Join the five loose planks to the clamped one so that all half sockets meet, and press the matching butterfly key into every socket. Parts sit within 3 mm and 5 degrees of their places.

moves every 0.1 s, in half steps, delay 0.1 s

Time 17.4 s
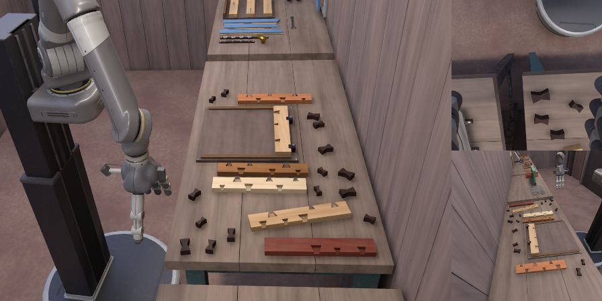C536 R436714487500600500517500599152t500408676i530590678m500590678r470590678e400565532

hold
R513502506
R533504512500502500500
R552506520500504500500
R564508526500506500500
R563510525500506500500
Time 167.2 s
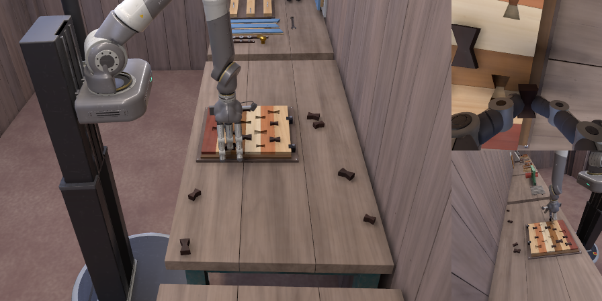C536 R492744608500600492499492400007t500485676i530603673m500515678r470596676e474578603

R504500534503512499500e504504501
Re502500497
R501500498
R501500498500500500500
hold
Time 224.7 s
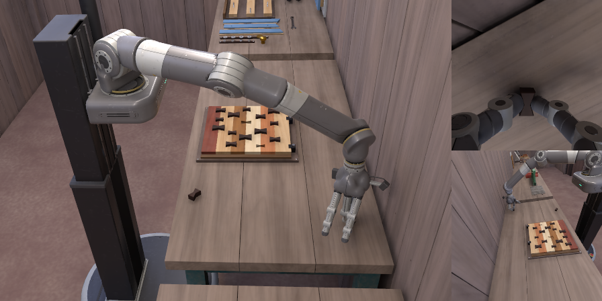C536 R584754516503599489444492417007t500485677i530625657m500515679r470624657e496636530

Rt500504498i500498502m500492497r500497503
Rt500507496i500494505m500487494r500493506
Rt500508496i500492506m500486494r500493506
R497488505t500509496i500492506m500486494r500492506
R491466513500498500500i500492506r500492506
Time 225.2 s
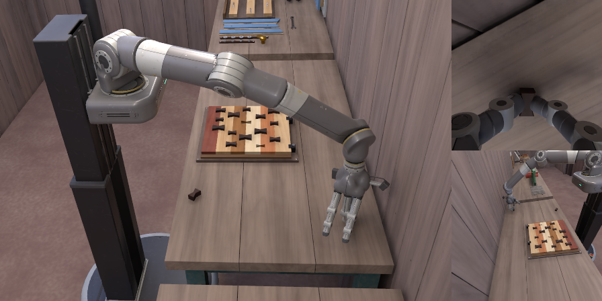C536 R583753517503599489444492417005t500485676i530616664m500513678r470616664e496635529

R477454535500494500500i500492505r500492506
R455460564500490500500i500492505r500492505
R439474584500486500500i500492505r500492505
R434488596502484501500i500492505r500492505
R432496599501484503500i500492505r500492505
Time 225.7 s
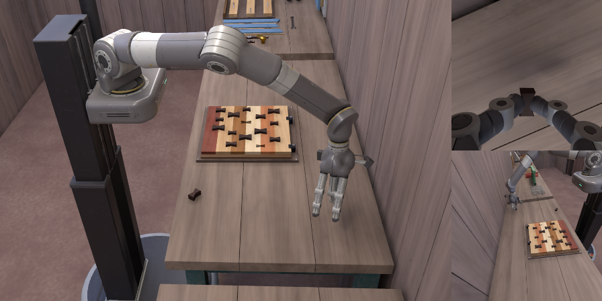C536 R571745534505599489453493412005t500485676i530606671m500513678r470606671e492615529

R430498598501484503500i500492504r500492504
R430498598502484501500i500492504
R430500598502484501500
R431500601501484503500i500496502r500496501
R431498601499484502500
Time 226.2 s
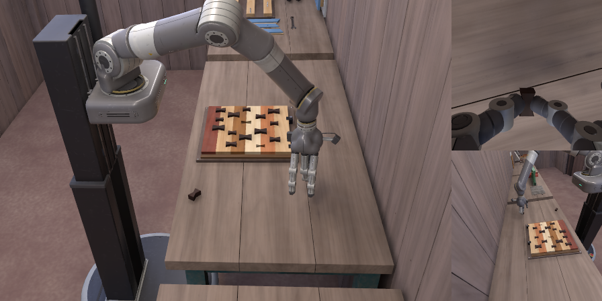C536 R552745562506599490467492406005t500485676i530596676m500513678r470597675e491601539

R432498599500484500500
R430498598502484501500
R430498598501484503500
R432498599501484503500
R432498599500484500500
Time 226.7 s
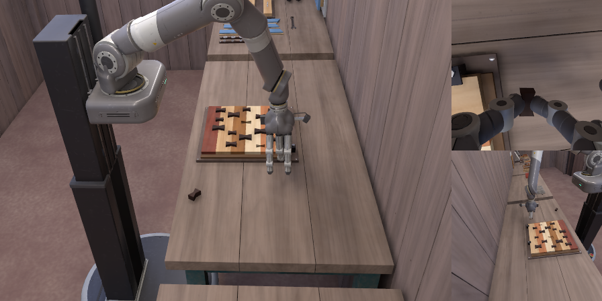C536 R534744589507599491482492402005t500485676i530595676m500513678r470594676e493592556

R434500593500486500500
R444500578502488501500
R457500561501490503500
R473498537
R489498517502498501500
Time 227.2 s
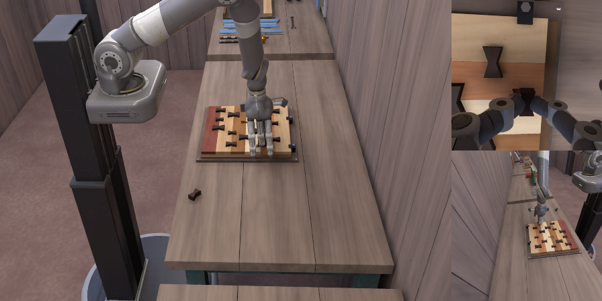C536 R520744609508599491492492401005t500485676i530595676m500513678r470594676e494589571

R498500503
R501500498500498500500
hold
R500500500500500500500
R500502500
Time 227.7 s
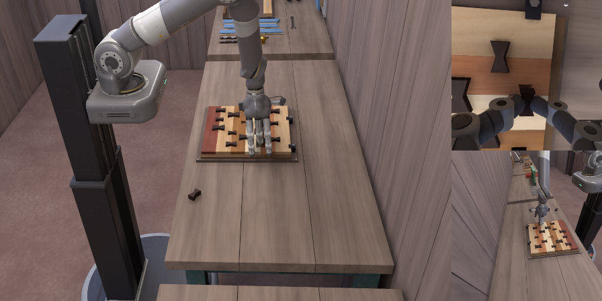C536 R520744609508599492493492401005t500485676i530595676m500513678r470594676e494589571

R500508500500502500500
R502512501
R502510501
R500508500
R499510497
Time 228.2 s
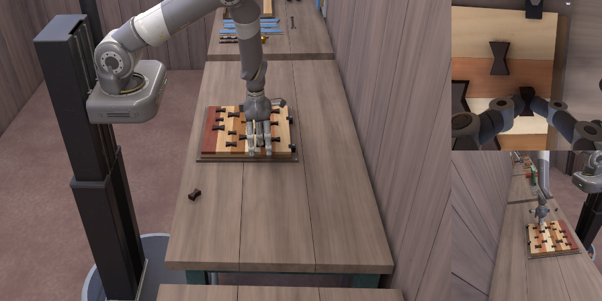C536 R520746609508599492492492401005t500485676i530595676m500513678r470594676e496591572

hold
R500502500
hold
hold
Rt500504499m500493498
Rt500501500m500499500
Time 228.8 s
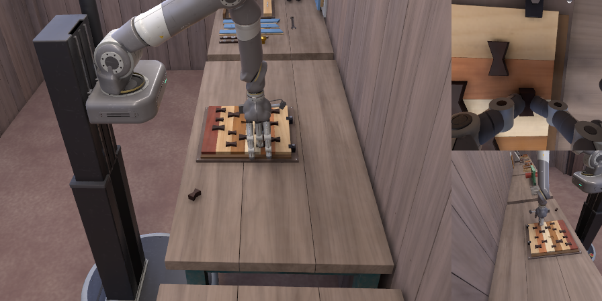C536 R520747609508599492492492401004t500486675i530595676m500514678r470594676e496591572

Rt500498500m500501500
R500502500t500497500m500502500
Rt500496500m500503499
Rt500493500i500509496m500505499r500509496
Rt500492500i500517491r500519490
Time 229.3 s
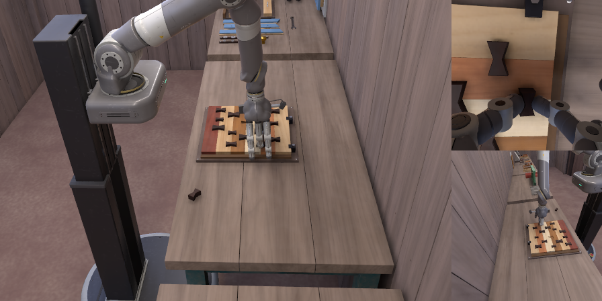C536 R520747609508599492492492401010t500484675i530595676m500517678r470594676e496591572

Rt500491501i500520488m500503500r500518490
Rt500492501i500519487r500516490
Ri500513490r500513490
R500496500i500509492r500511492
R498486499i500505495r500507494
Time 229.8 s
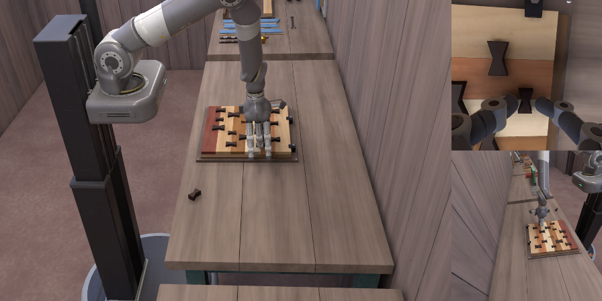C536 R520747609508599492492492401021t500476675i530620661m500520678r470619662e496591572

R498480492t500500501r500504497
R498478484t500503500i500502498
R497484479r500501499
R498494474i500501500
R497504479
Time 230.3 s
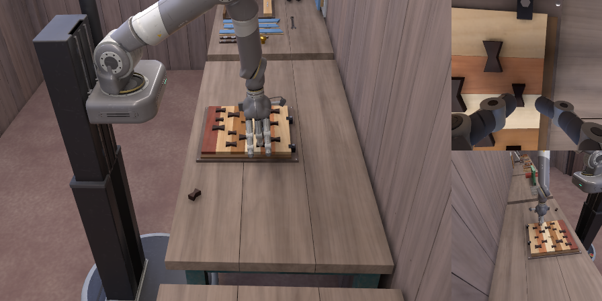C536 R520743605508599492492492401021t500476676i530624657m500520678r470624658e493587569

R498510489r500503497
R499512497
R500510500
R500508500
hold
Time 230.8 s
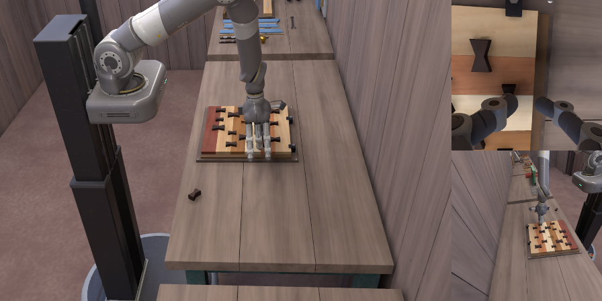C536 R519745603508599492492492401019t500477675i530625657m500520678r470622659e494588568

hold
R502480497499500509500
R502460497501500517500t500499501
R503468499500500514500
R500488500
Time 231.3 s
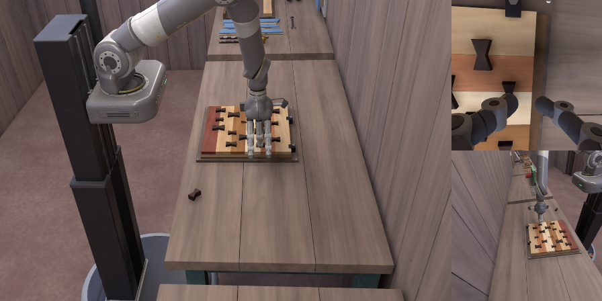C536 R520740603501600492493493401020t500477676i530625657m500520678r470622659e492587563

R499498504
R501500503
hold
Rt500501500
B496500500
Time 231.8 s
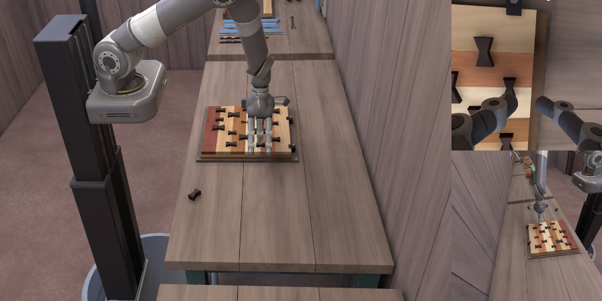C536 R520739603499600492493492401020t500477676i530625657m500520678r470622659e492587563

B484500500
B468500501
B456500502
B453500502
B459500502
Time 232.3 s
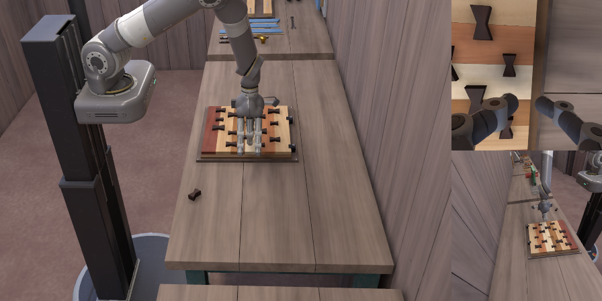C536 R504739605499600492493492401019t500478676i530625657m500520678r470622659e475587564

B472500502
B488500501
hold
hold
hold
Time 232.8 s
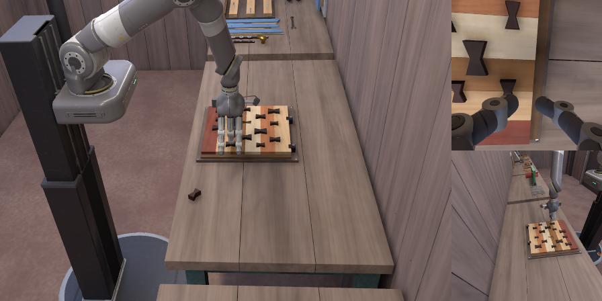C536 R495739606499600492493492401019t500478676i530625657m500520678r470622659e467587565

hold
hold
hold
R487504477500506500500t500495500m500504500
R470508451500514500500t500487500m500513500
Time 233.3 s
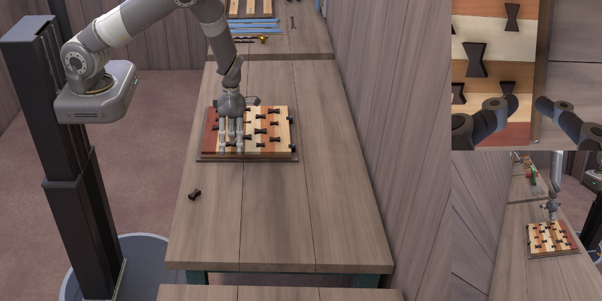C536 R494739605499600492493492401019t500478676i530625657m500520678r470622659e467587564

R455510427503520499500t500484500m500516500
R445512409503526499500
R440516398500528500500
R439516397500530500500
R439516397502530501500e476488460
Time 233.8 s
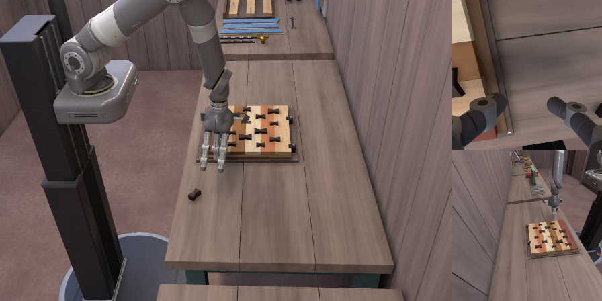C536 R480743582498600493471493405051t500462676i530625657m500536678r470622659e460581556

R437516396500530500500e477492456
R439516400500528500500
R444514408500526500500
R455512427500520500500
R467508449500514500500
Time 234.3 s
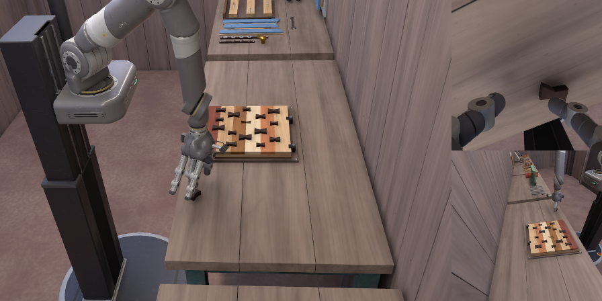C536 R464747556497600496446495416052t500461676i530625657m500537678r470622659e454581543

R484504473500508500500
hold
R500500500
hold
hold
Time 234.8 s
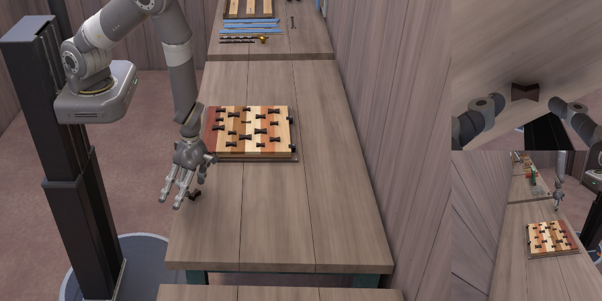C536 R461748551497600496442495418052t500461676i530625657m500537678r470622659e452581540

R502514501
R502528501
R503532499
R500526500
R499514502498500499500
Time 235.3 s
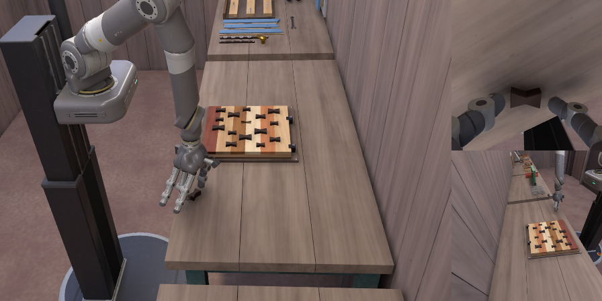C536 R461753551497600496442495418052t500461676i530625657m500537678r470622659e455588535

hold
hold
Rt500505500m500496500r500502498
hold
Rt500505500m500495500
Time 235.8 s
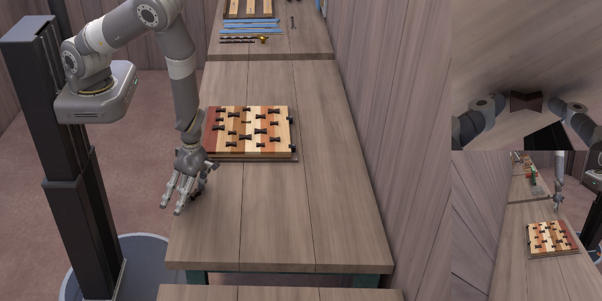C536 R461755551497600495442495418047t500464676i530625657m500534678r470622660e455589534

Rt500505500m500496500
Rt500505500m500496500
Rt500505500m500496500
Rt500505500m500496500
Rt500501500m500498500
Rt500504498i500498501m500493498r500502498
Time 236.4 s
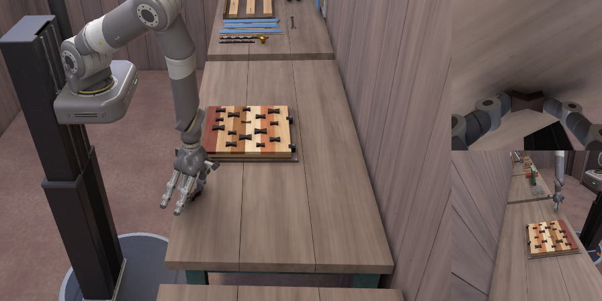C536 R461754551497600495442495418037t500470676i530624658m500530678r470621660e454589534

Rt500507498i500494505m500488497r500497502
R500496500t500509497i500492506m500487496r500493505
R502474504500498500500i500492506m500487496r500492506
R507450512500492500500t500509497i500492506r500495503e490444555
R515440536500478500500i500492505r500499501e492436581
R527440561500464500500t500509498i500492505r500501500e486446568
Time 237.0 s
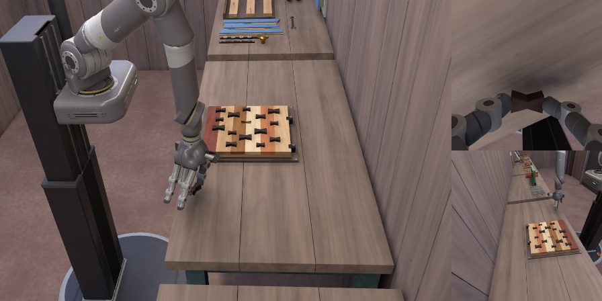C536 R463745555498600495449495414035t500471675i530613666m500529678r470606671e453579544

R539458583499450502500i500492505e495470544
R546480600501438503500i500492505r500501499
R551496611502432501500i500492505r500498501
R552500614500432500500i500492504r500496502
R552500614500432500500i500491504r500495503
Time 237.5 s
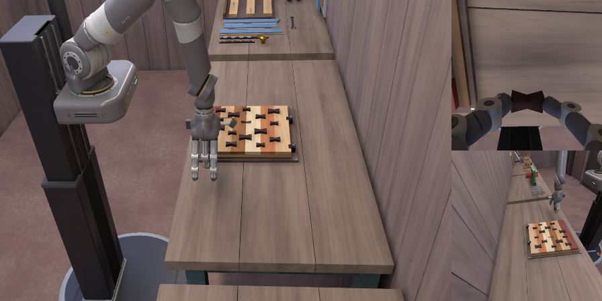C536 R476739582500600494504494400035t500471676i530601673m500529678r470606671e457578557

R553500612500432500500
R553500612503432499500r500496502
R553500612503430499500e537542520
R553500612501432498500e539548521
R553500612501432498500r500497501e539552528
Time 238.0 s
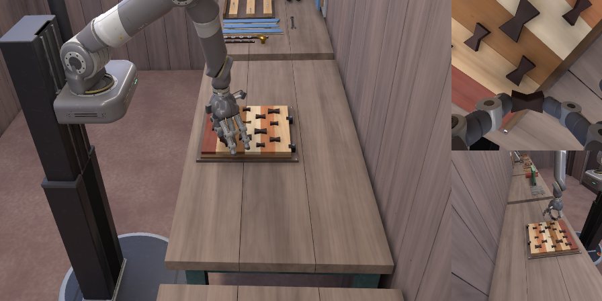C536 R491740613503600495565495424035t500471676i530595676m500529678r470601674e468588564

R553500612500432500500
R551500611500432500500m500487497r500497501
R551504608503434499500r500496502
R548508601503438499500
R537516578501452498500
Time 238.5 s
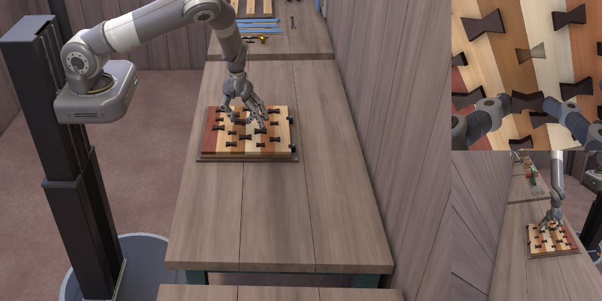C536 R505741643504600498597496478035t500471676i530595676m500529678r470596676e478605574

R526524551501468498500
R512520525501484498500
R504508508501494498500
hold
hold
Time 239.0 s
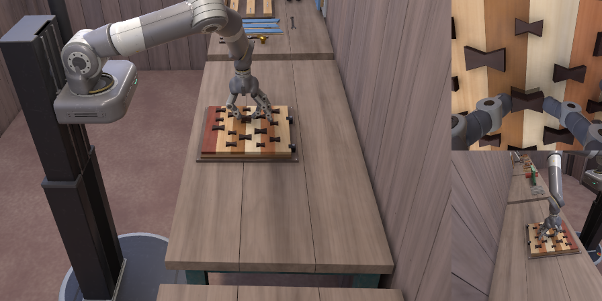C536 R509744650505600499600495494035t500471676i530595676m500529678r470595677e481612579

R498504499501502498500
R496510499
R496510499
R498508499
R501508498
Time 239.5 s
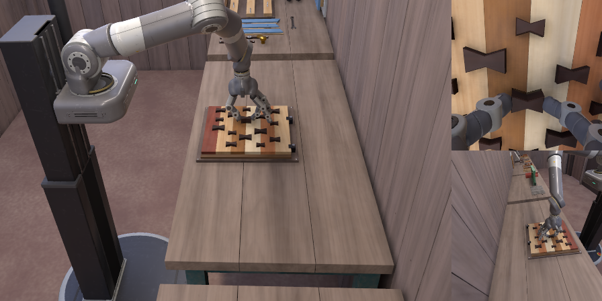C536 R508746650505600499600495493035t500471676i530595676m500529678r470595677e481613579

R500508500
hold
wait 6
Rt500504499m500493498
Rt500501500m500499500
Rt500498500m500501500
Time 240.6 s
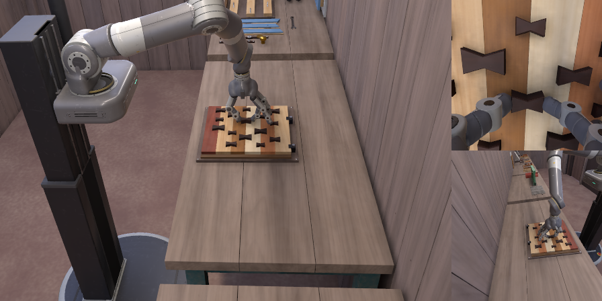C536 R508747650505600499600495493035t500471676i530595676m500529678r470595677e481613579

Rt500497500m500503500
Rt500496500m500503500
Rt500493500i500509496m500506500r500509496
Ri500516492m500504500r500517491
Rt500495500i500521488m500502500r500517490
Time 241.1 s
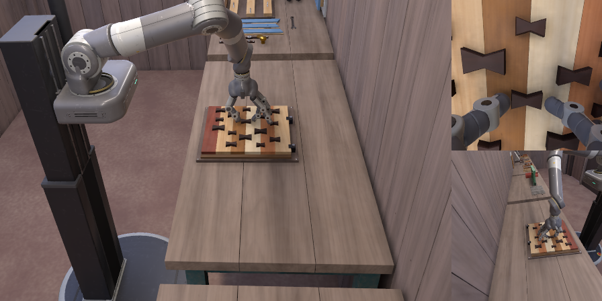C536 R508747650505600499600495493046t500465676i530599674m500534678r470599675e481613579

Rt500496500i500519488r500514491
Ri500514489r500512491
R502496501i500509493r500511491
R504488501r500506495
R513480499t500501500i500503497r500505496
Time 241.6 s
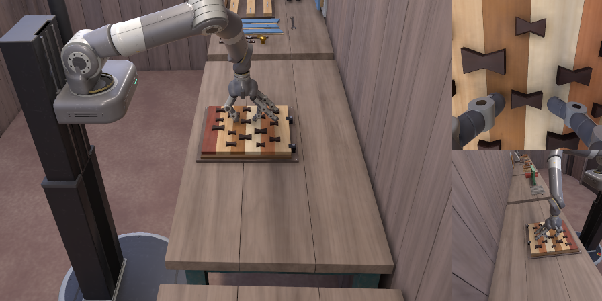C536 R508747650505600500600495493051t500461676i530623659m500536678r470619662e481613579

R527478496r500505496
R538484497i500501499r500504496
R543496497i500505496
R534504496i500505496
R516510498
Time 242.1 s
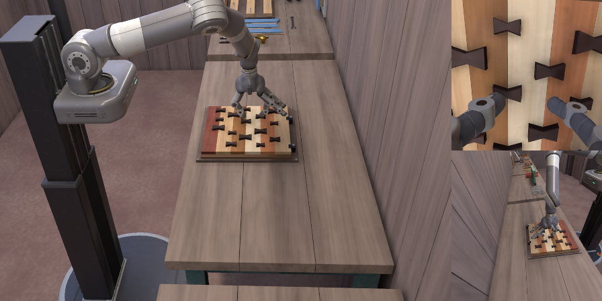C536 R517743649505600499600495493050t500462676i530624658m500536678r470624658e482615578

R504510501
R499510502
R500506500
hold
hold
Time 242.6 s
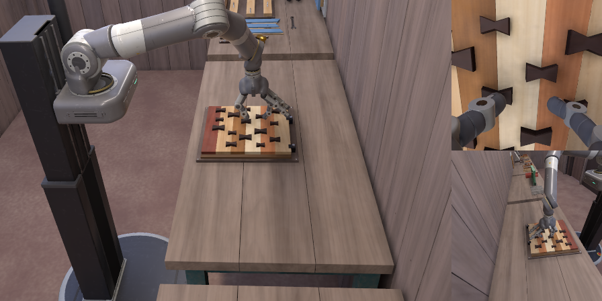C536 R518745649505600500600495493050t500462676i530624658m500536678r470625657e482616578

R500480500t500491500m500508500
R498456506t500480500m500517500
R493444536500500500500t500474500m500524500
R487446570t500476500m500524500
R484454597501500503500
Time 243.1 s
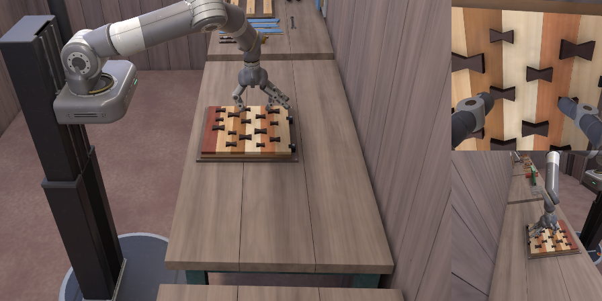C536 R517734657505600500600495493094t500440676i530624658m500558679r470625657e480610582

R481462608499500504500
R480468609
R482468610501500503500
R482468610
R480470609
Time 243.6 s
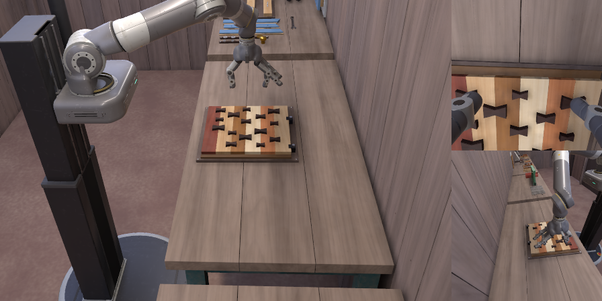C536 R512725687502600500600498493110t500432676i530624658m500566678r470625657e478613604

R481470605501500503500
R485472595
R487480573
R490486551
R495492526
